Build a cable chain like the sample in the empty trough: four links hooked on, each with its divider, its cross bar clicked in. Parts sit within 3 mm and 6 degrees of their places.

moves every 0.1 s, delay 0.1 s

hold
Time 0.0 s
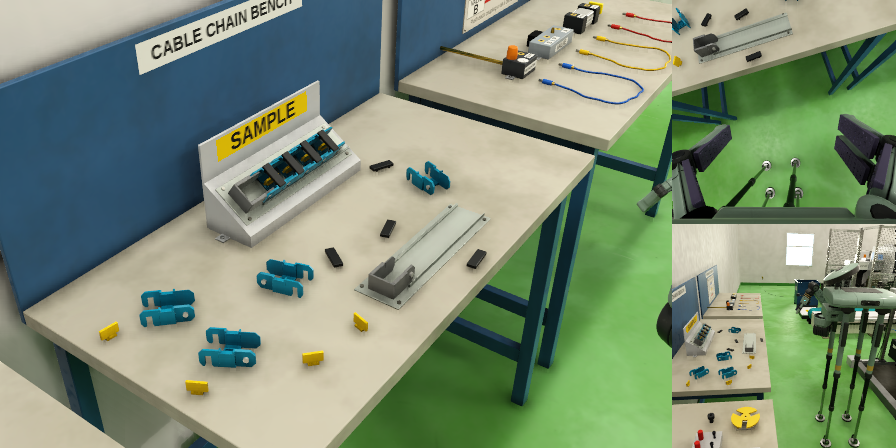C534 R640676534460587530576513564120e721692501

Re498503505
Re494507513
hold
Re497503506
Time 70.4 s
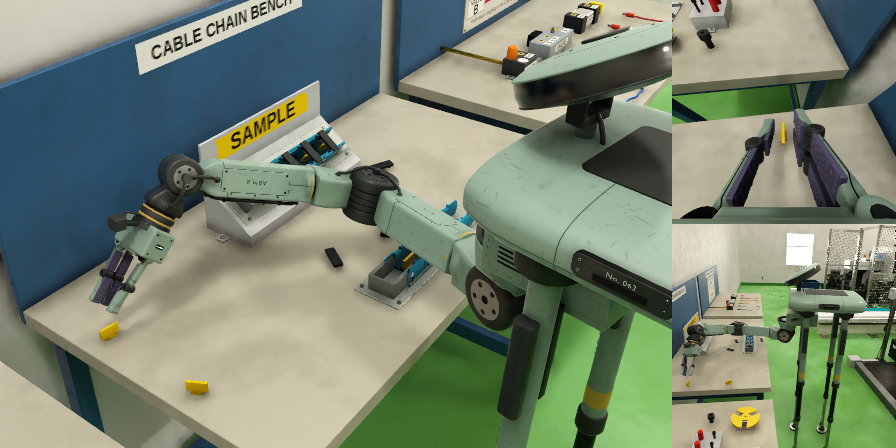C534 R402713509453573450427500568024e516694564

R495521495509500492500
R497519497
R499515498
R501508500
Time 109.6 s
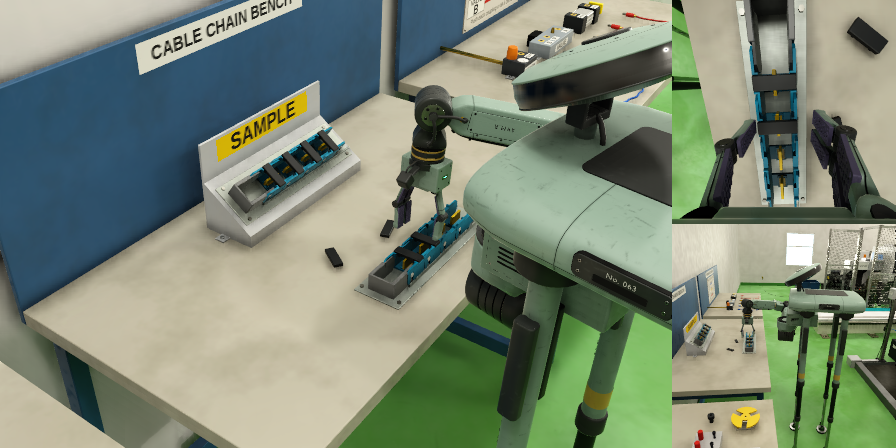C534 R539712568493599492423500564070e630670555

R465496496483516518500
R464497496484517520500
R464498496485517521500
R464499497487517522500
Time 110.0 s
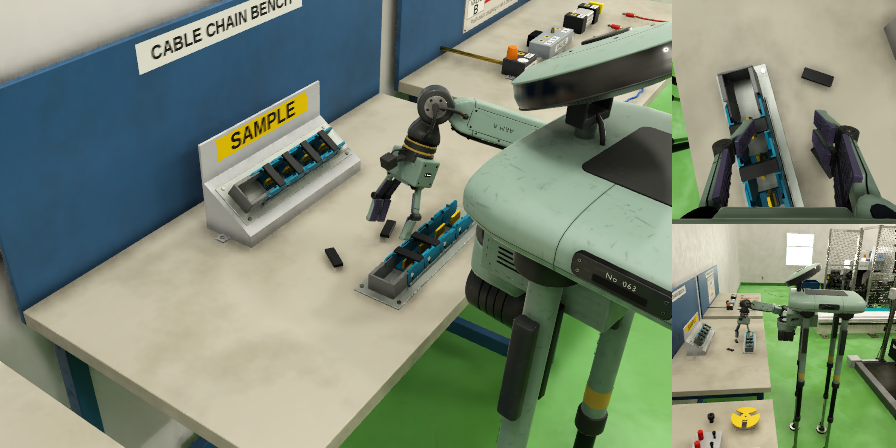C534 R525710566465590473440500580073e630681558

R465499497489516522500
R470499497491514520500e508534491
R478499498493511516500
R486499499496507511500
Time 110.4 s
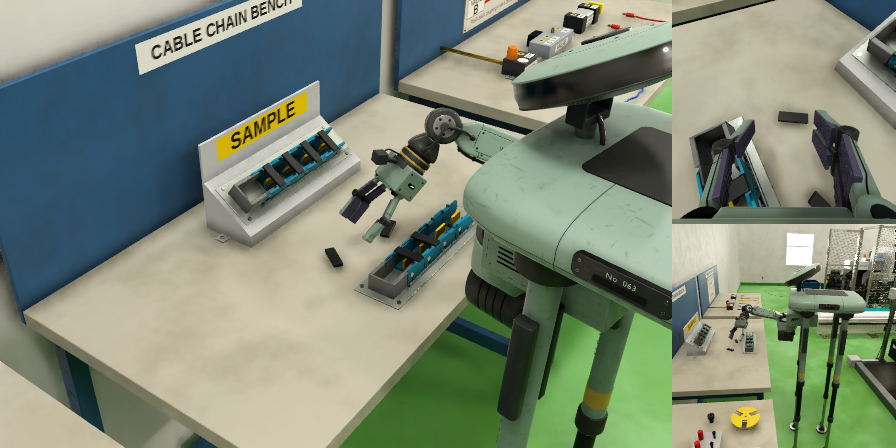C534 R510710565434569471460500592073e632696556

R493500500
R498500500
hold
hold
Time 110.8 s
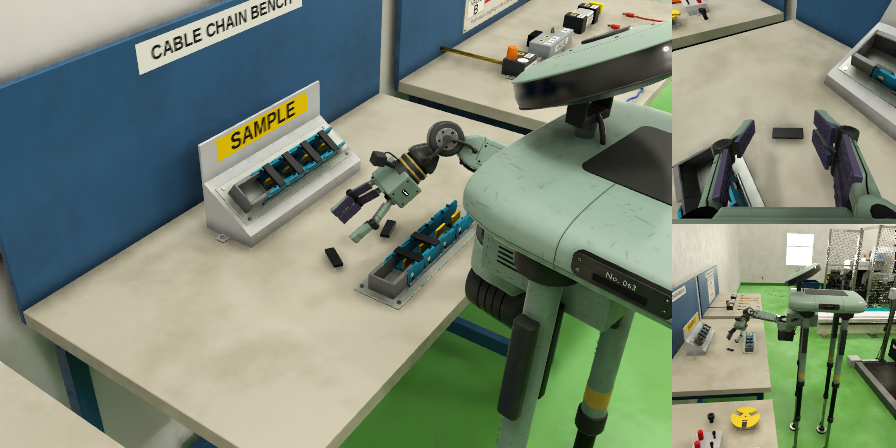C534 R506709565426562473466500594073e633701555

hold
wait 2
R499502500501500496500
R497505499503500490500
R494507499506501485500
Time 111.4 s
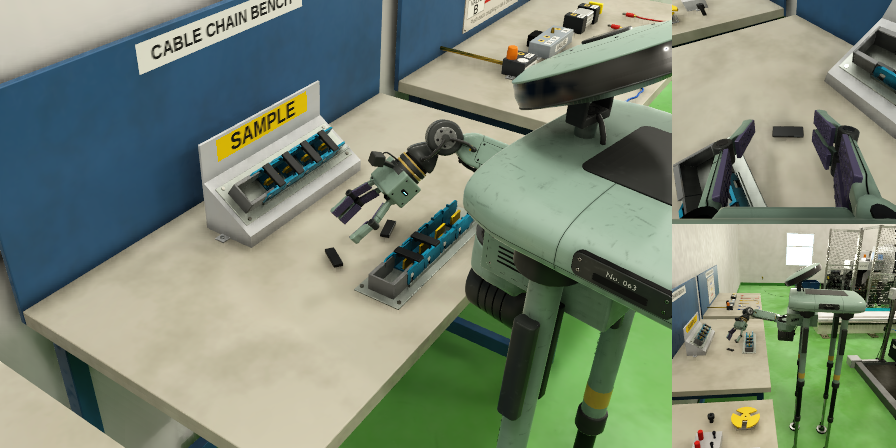C534 R506710565429565474466500594073e633700555

R493509499508501480500
R493510499508500478500
R492511499508500476500
R492511499508500475500
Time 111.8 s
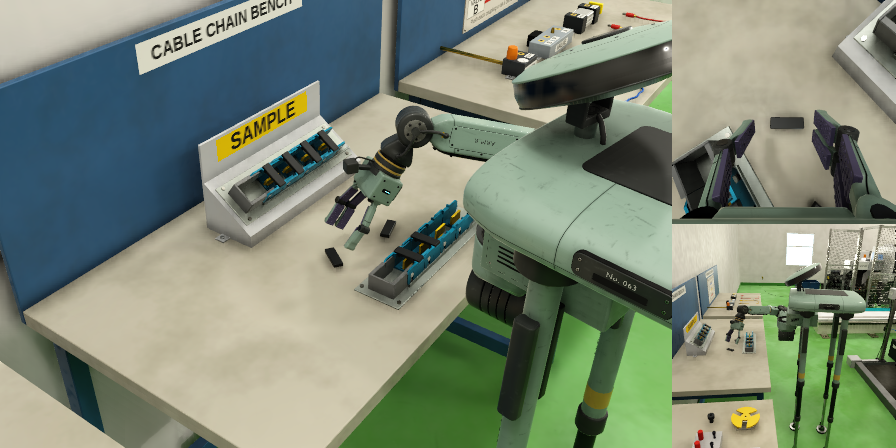C534 R503714564452586482466500594073e624680563

R493511500509500476500
R493511500509500477500e448471515
R493511499508500479500e448492518
R495511499506500484500e459503515
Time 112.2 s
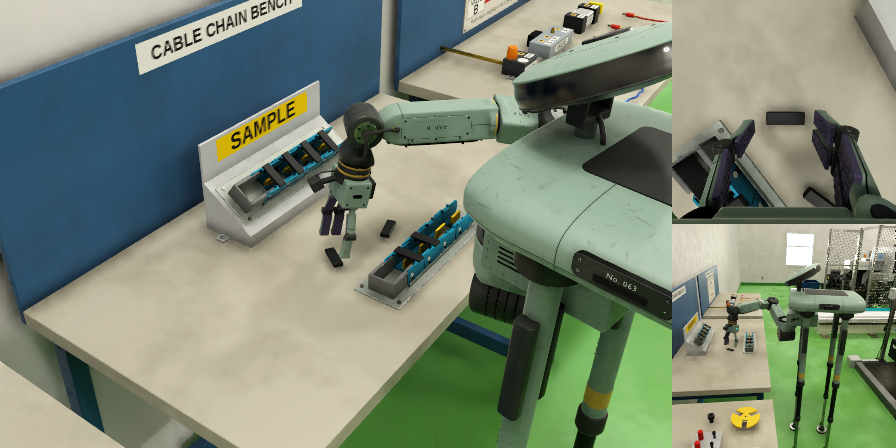C534 R500719564485599494467501594073e602661570

R496510500505500488500e469500509
R498511500503500493500
R499512499501500498472
R500508500
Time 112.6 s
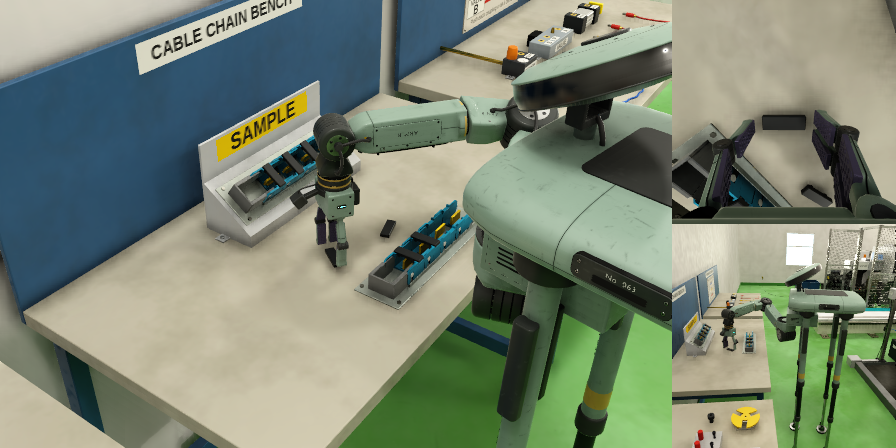C534 R499724564500600500467500594073e589661574

R500503500500500500500
hold
hold
hold
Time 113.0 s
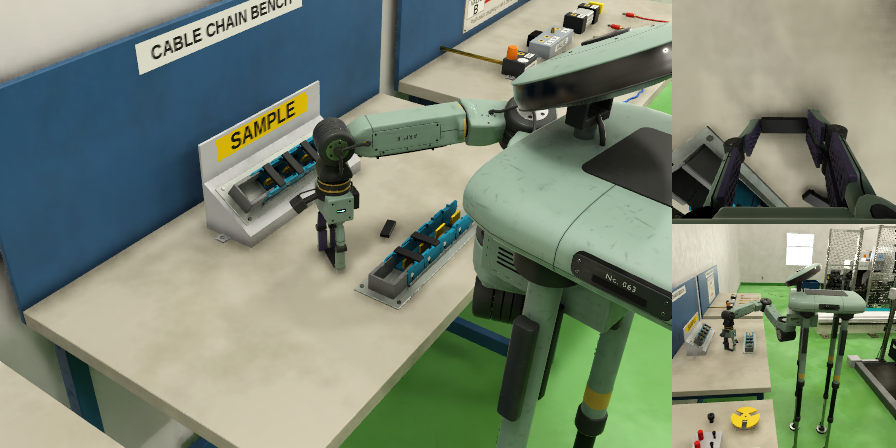C534 R498725564500600500467500594058e588662574

hold
hold
hold
hold
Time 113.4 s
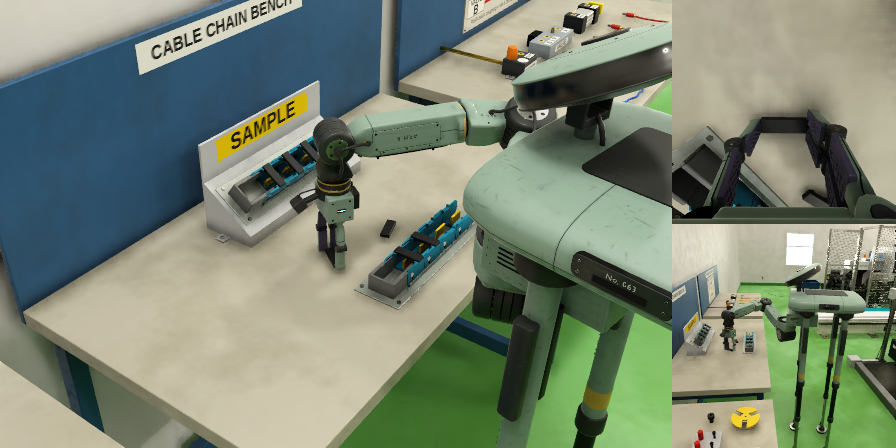C534 R499725564500600500467500594057e588662574

R501487501
R504474501500499500500
R515469505500495500500
R528472509500491500500
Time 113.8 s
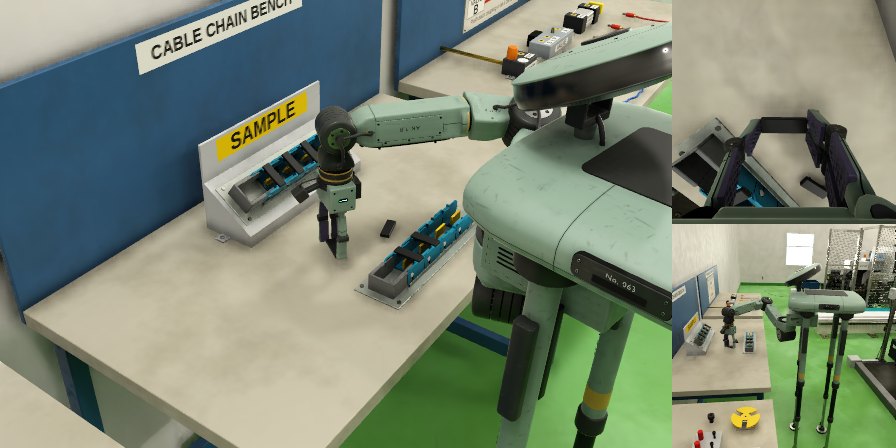C534 R500718564500600500465500594057e589659573

R544478514500486500500
R556485517500482499500
R560493519499481499500
R561497520499481499500e551519477
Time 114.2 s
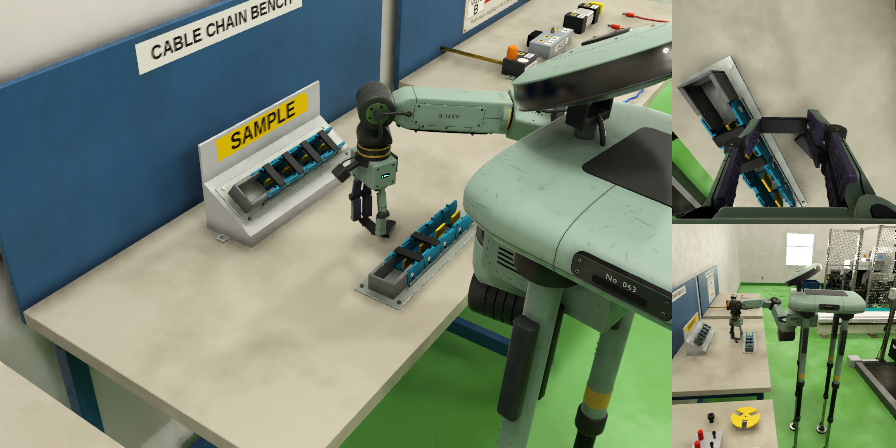C534 R520710570499600500445499584057e607661568

R559500519500481499500e548507469
R556501517500482499500e542503467
R546502514500485499500e533499469
R537504512500488499500e524499475
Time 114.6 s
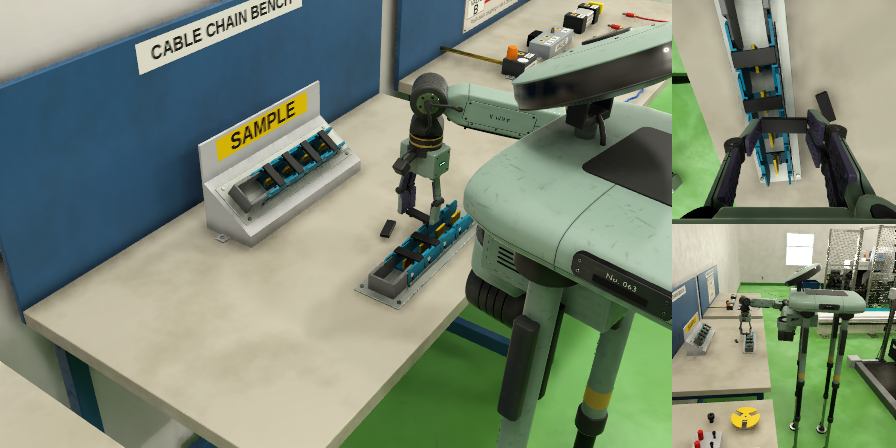C534 R544709578499600499425500566057e628666555

R524507508500492499500e515502485
R512510504500496499500
R504507502
R501502500
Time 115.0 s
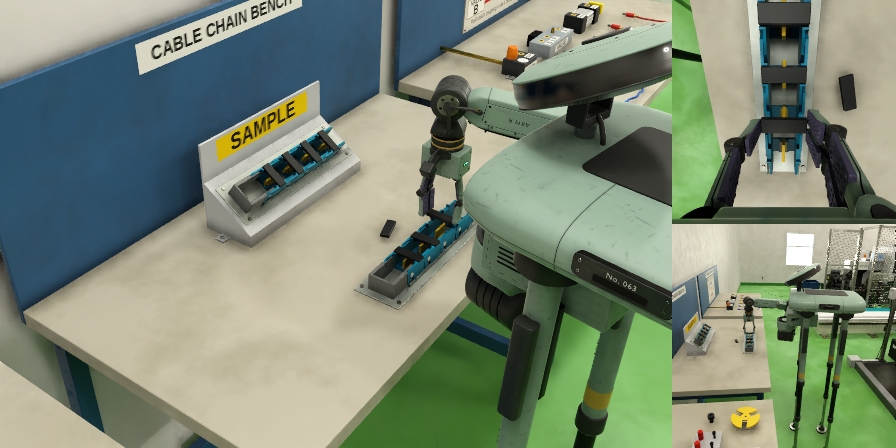C534 R553713581500600499419501558057e635668548

hold
R500500500
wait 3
R501504501
R501508502
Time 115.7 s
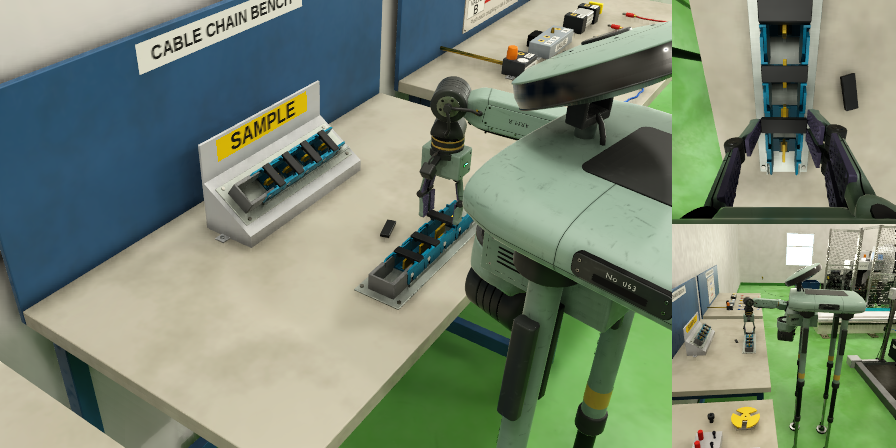C534 R553713581500600500419501558057e635668548

R501509502501499501500
R500509501
R500509500500500500500
R500509500
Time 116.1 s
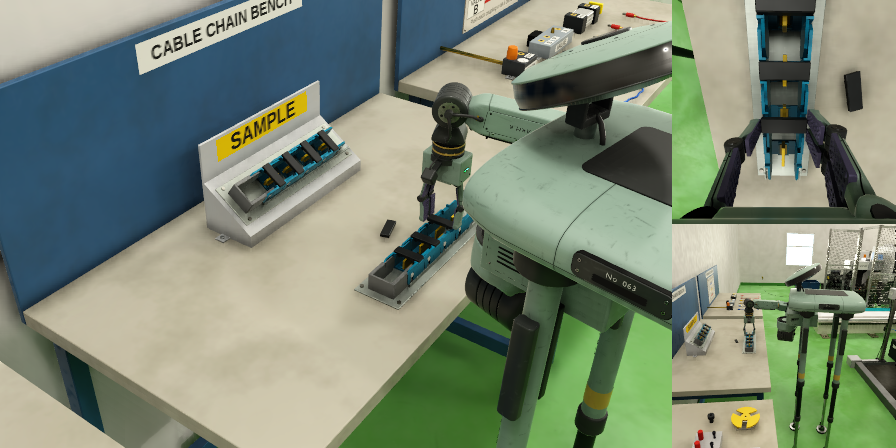C534 R554716582500600500418500558057e636670548

R500510500
R500513500
R500513500
R500512500
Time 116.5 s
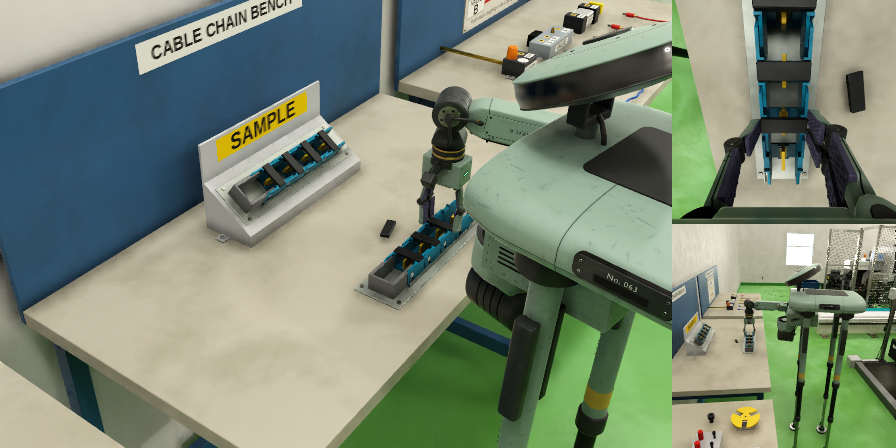C534 R554718582499600501419499558057e637671548

R500509500
R500506500
R500505500
hold
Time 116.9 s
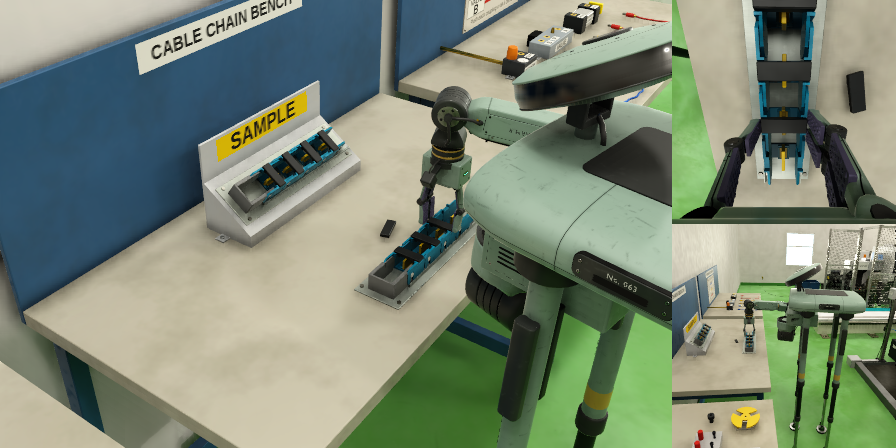C534 R554718582500600500419500558057e636671548

hold
R500500500500500500500
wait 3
R500500500500500500513
hold
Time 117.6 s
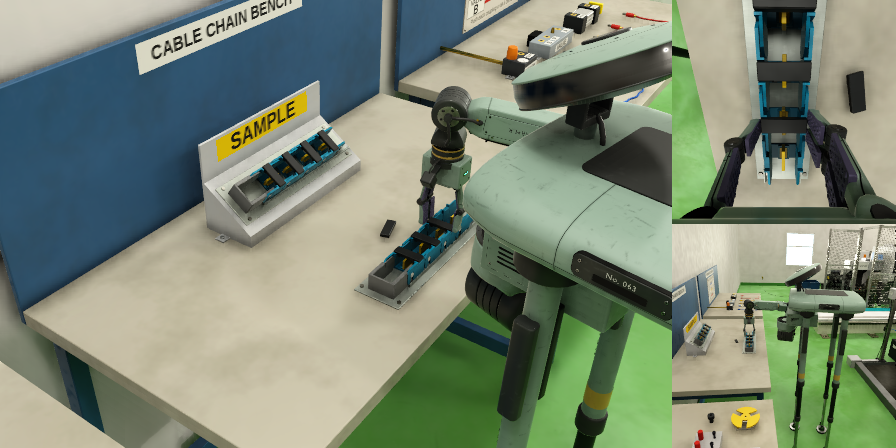C534 R554718582500600500419500558057e636671548

hold
hold
hold
hold
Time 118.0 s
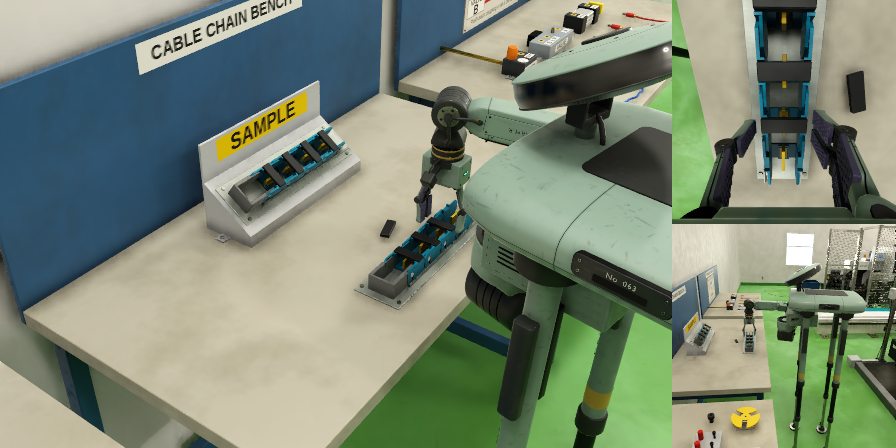C534 R554718582500600500419500558070e636671548

R500498500
R500493500
R499489500498502501500
R496489501496506503500
R494492501494511505503
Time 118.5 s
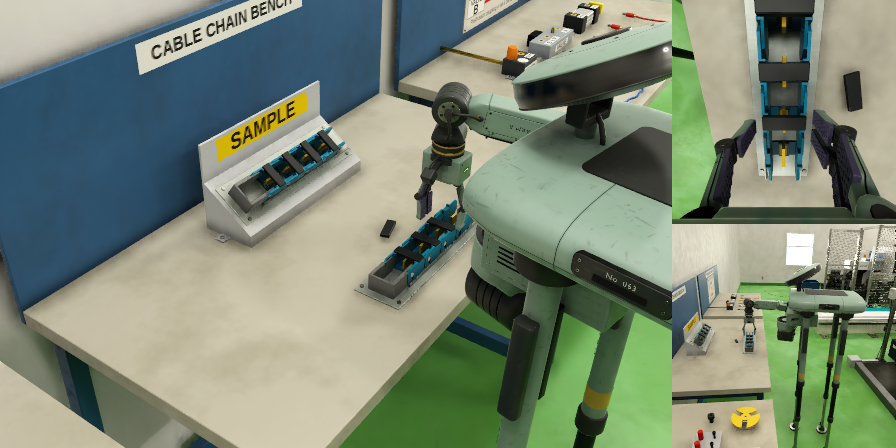C534 R553715582499600499419500559070e636670548

R492494501492516507500
R490495501490519510500
R488496502490521512500
R488497503491522513500
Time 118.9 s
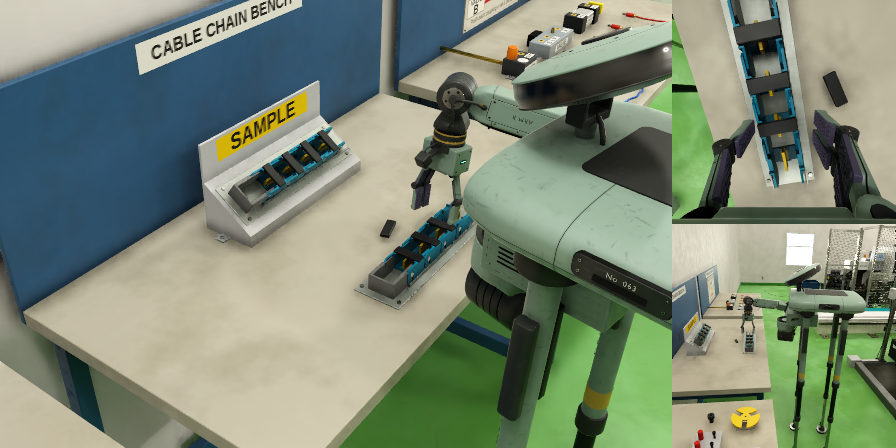C534 R550712582487599489434500575073e636671549

R489498502492522513500
R489498502493522514500
R488499503494522515500
R488499504496523516500
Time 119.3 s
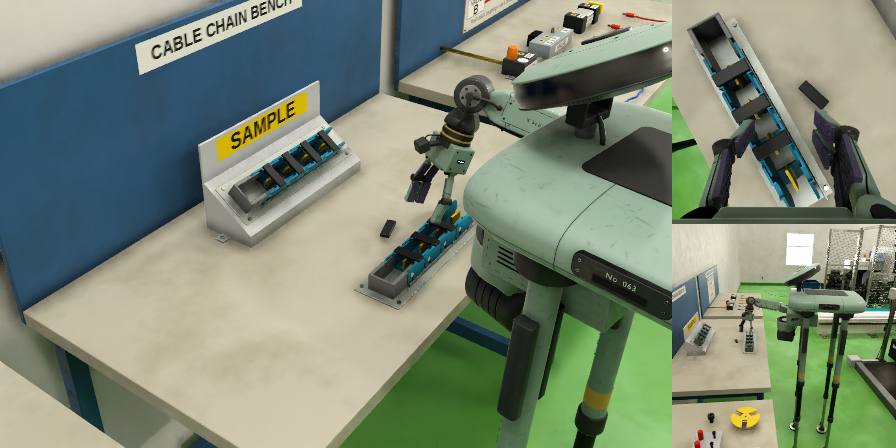C534 R545711583464592485462500593073e641678545

R488499503497522516500
R488498503498522516500e517519476
R488499504500522516500e517517473
R489499504501522516500
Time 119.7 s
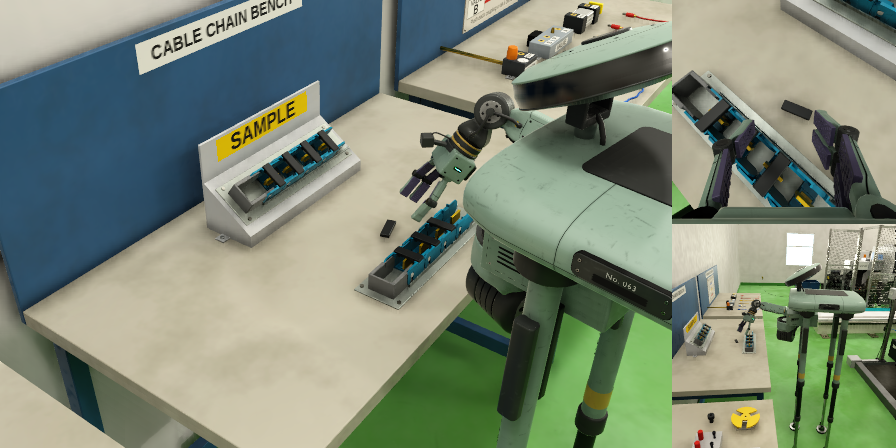C534 R539710585440580497495500600073e647686537

R490499503502520515500
R492499503503517512500
R494499502503512509500
R496499501502508506500
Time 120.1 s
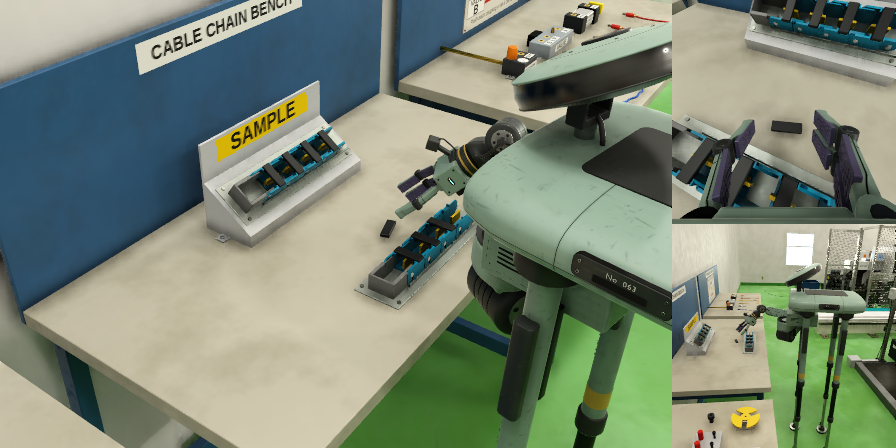C534 R535710586427566519525500597073e653692526

hold
hold
hold
hold
hold
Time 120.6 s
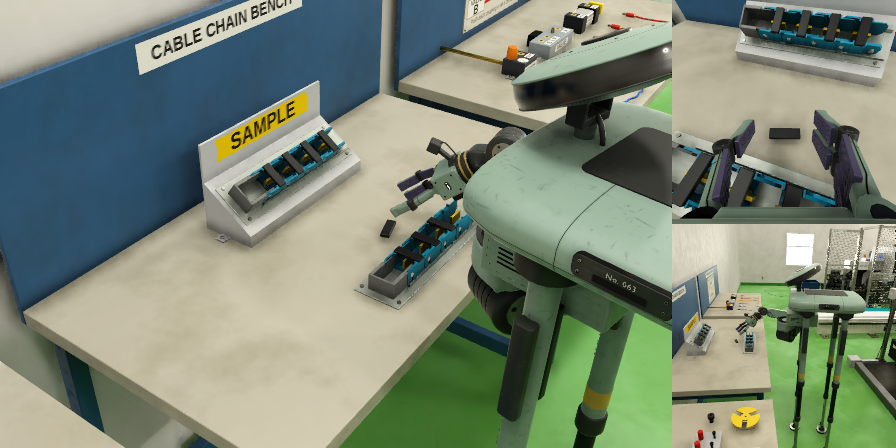C534 R534709587425562525531500595073e654693524

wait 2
R499502500498500496500
R497505501496500490500
R495507502495500484500
R494509502494500480500
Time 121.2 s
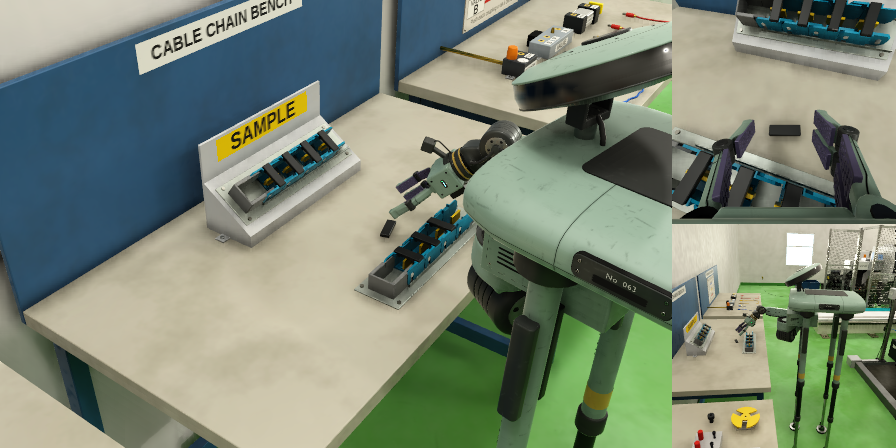C534 R533711587432570522532501595073e652687527

R494510502493500478500
R493511503492500476500
R493511503492500475500e457457539
R493511502492500475500e455476542
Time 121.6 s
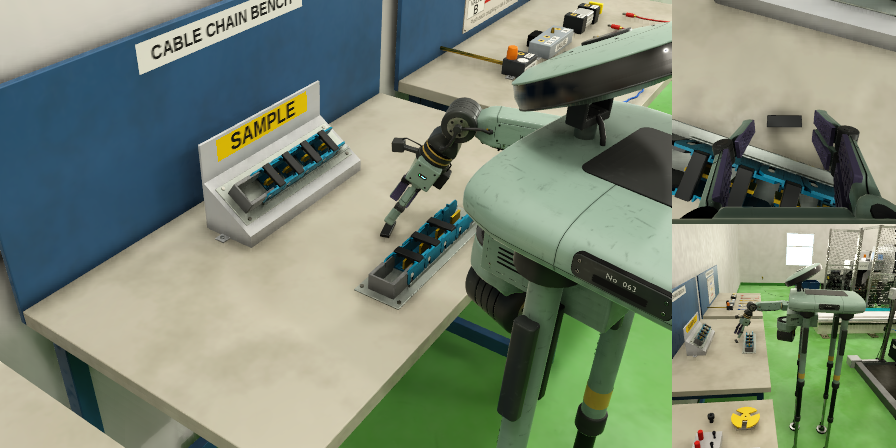C534 R530715588459590513531500595073e640666541

R494511502493500477500e456495542
R494511503493500479500e458505539
R495511502494500482500e463509533
R497511501497500487500e473505521
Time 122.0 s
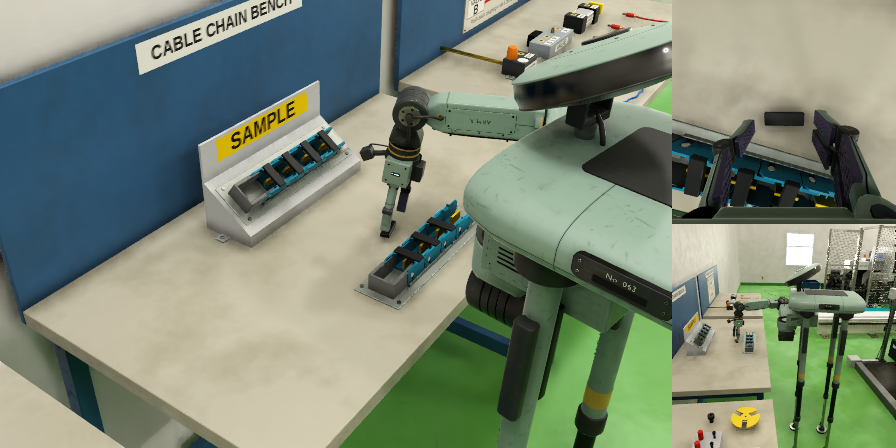C534 R528720589491600502532501595073e622661559

R499512500499500493500
R500512500499500498472
R499508500
R499503500500500500500
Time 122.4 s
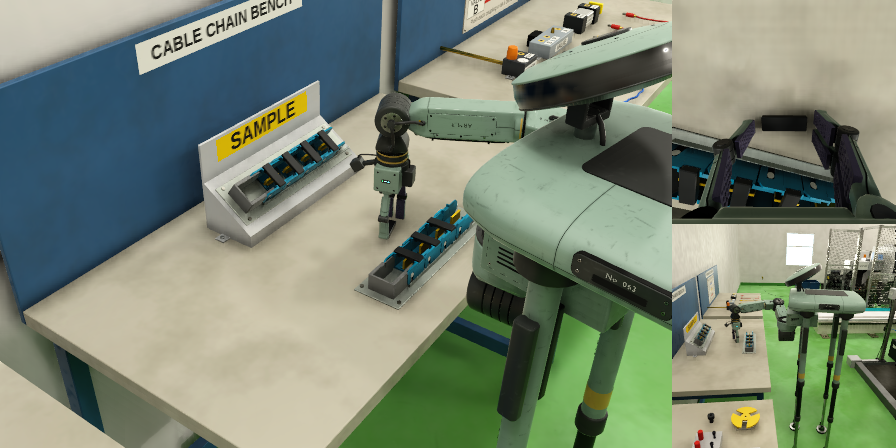C534 R527725589500600499532501595071e614664565

hold
hold
hold
hold
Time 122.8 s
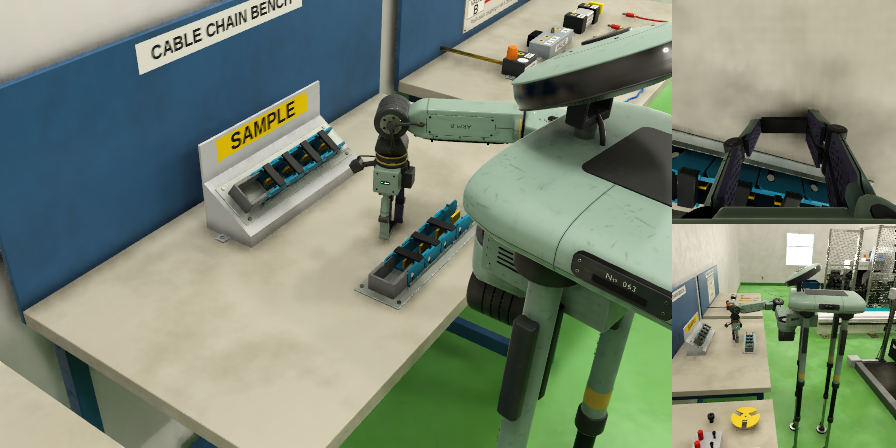C534 R527725589500600500532500595058e614664565

hold
hold
hold
R501488500
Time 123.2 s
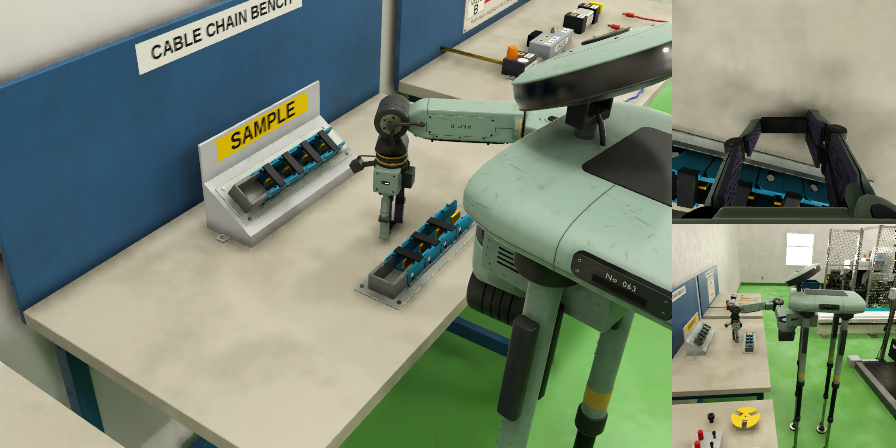C534 R527725589500600500532500595057e614664565

R502476501500498500500
R507472501500493500500
R512475501500488500500
R518480503500482500500
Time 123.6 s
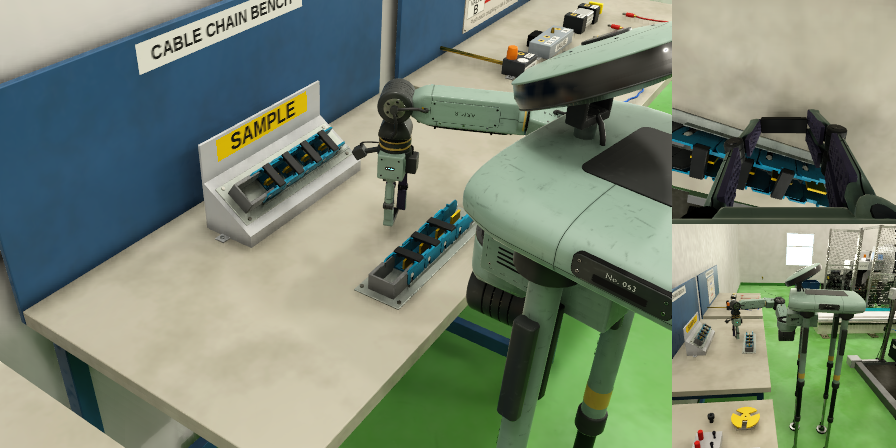C534 R529716589500600500525500597057e615661563

R522485503500477500500
R525491504500474499500
R526494504500473499500
R526497503499473499500
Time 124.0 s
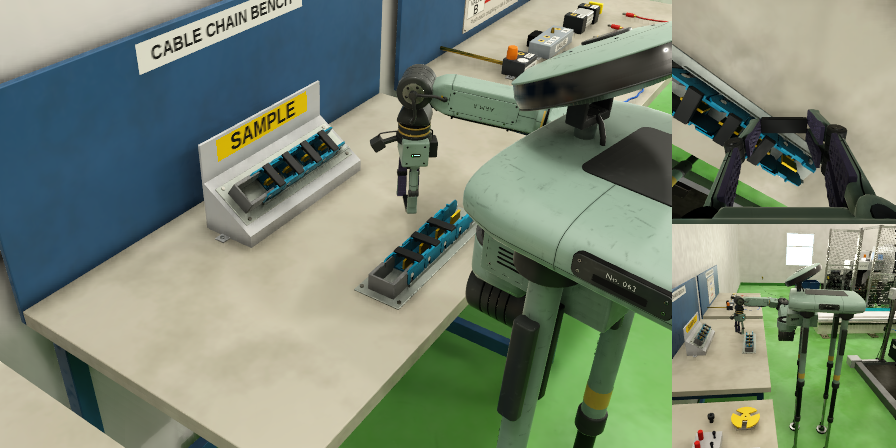C534 R539710591500600500490500599057e621663559

R526498503499474500500
R526500503500474500500e517501485
R526500504500473500500e516496483
R525500503500474499500e514498485
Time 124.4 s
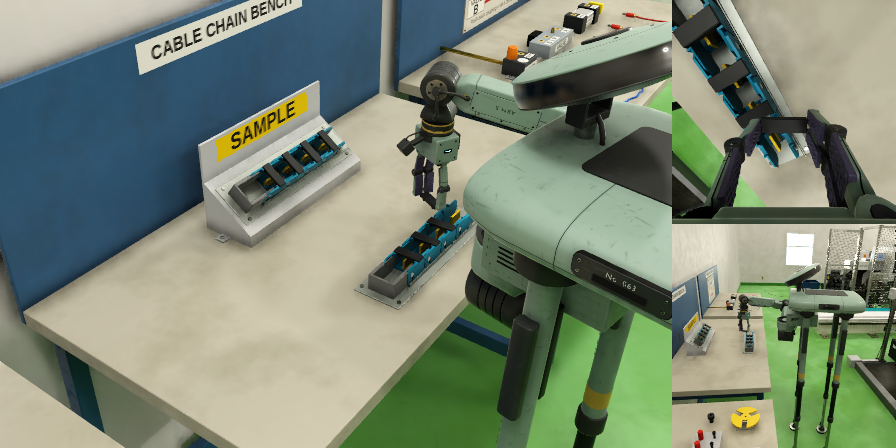C534 R550709592500600500452500588057e629667554

R524501503500475499500e514497484
R521502503500478500500e512499486
R518504502500482500500e510504490
R511507502500488500500
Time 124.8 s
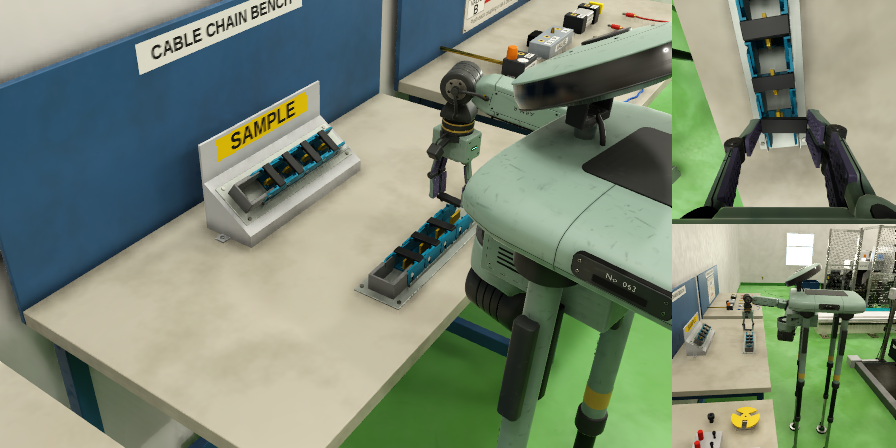C534 R560710594500600500425500566057e635666548

R506509501500494499500
R502506500500498499500
hold
hold
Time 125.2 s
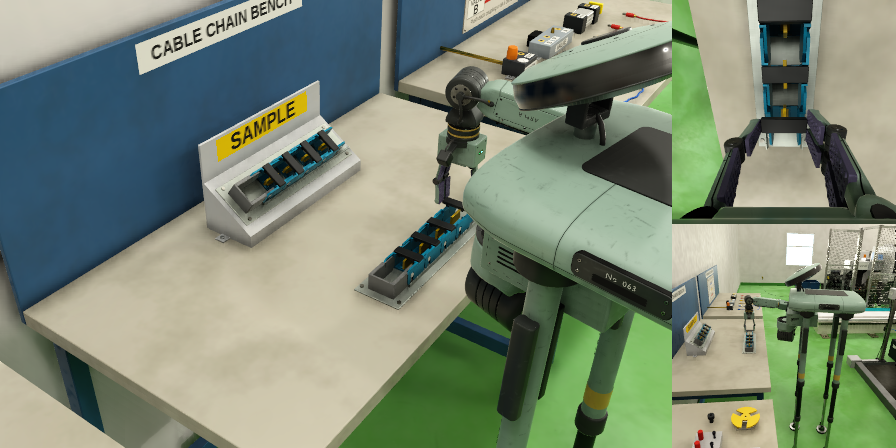C534 R563713594501600500419501559057e637669546

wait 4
R501503501500499501500
R501507502
R500509502500499500500
R500509501
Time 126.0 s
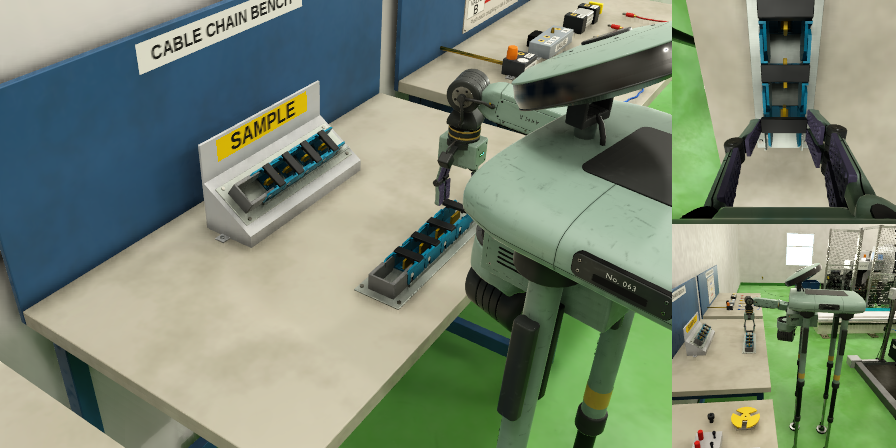C534 R563715594500600500419500558057e638670546

R500509500
R500510499
R500510500
R500513500
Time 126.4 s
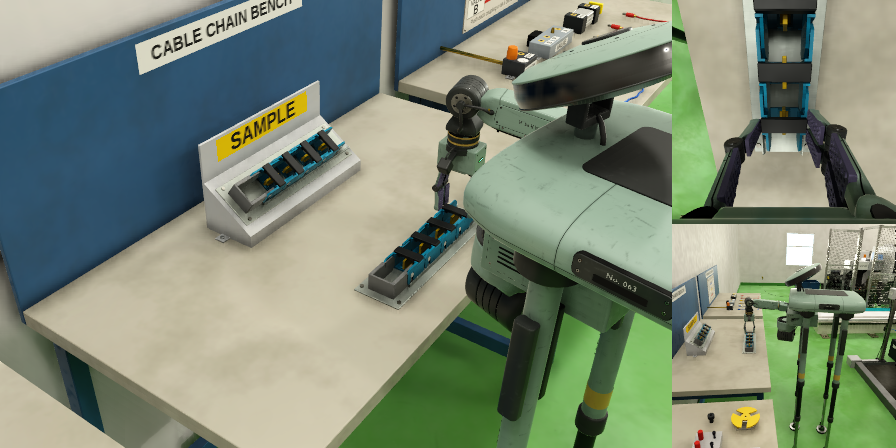C534 R563717594500600501418499558057e638671547

hold
hold
R500509499
R500506499
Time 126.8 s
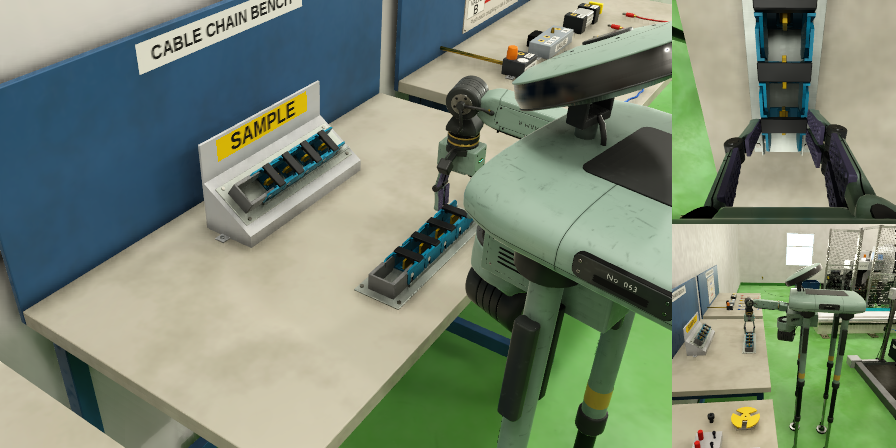C534 R563718595500600501418500558057e638672547

R500505499
hold
hold
R500500500500500500500
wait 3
R500500500500500500513
hold
